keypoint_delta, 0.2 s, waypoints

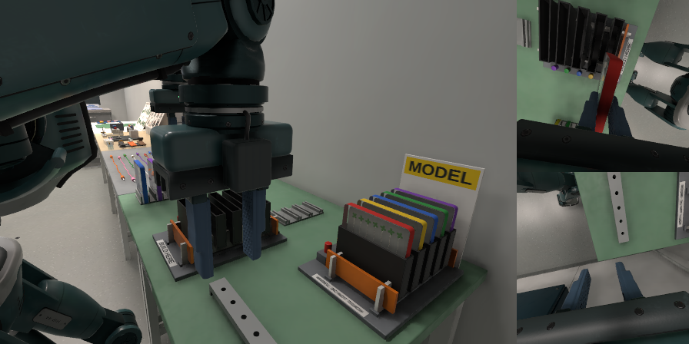R -26 144 217, 1 100 0, 83 0 55, 40. L -179 112 603, -1 100 0, -83 -1 -56, 16. Base. Camera 358, 0 28 96, 100 -1 0

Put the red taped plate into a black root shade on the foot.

R500500500500500500500500500 L520500459515501507488501489 B500500500
